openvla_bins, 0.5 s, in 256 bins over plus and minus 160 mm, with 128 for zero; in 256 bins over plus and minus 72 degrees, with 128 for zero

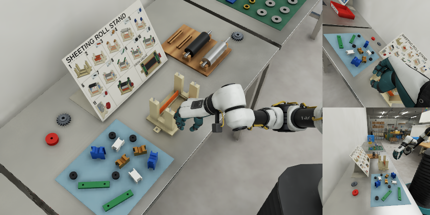R 87 66 1246, -7 57 82, -96 -26 10, 18, tips 15 30 124, 21 63 125, 4 63 125, -12 64 121, -27 66 109. Base. Camera 1233, 0 -57 -82

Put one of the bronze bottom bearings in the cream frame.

126 126 132 127 128 128 48 128 128 128 128 128 128 128 128 128 128 128 128 128 128 128 124 133 129
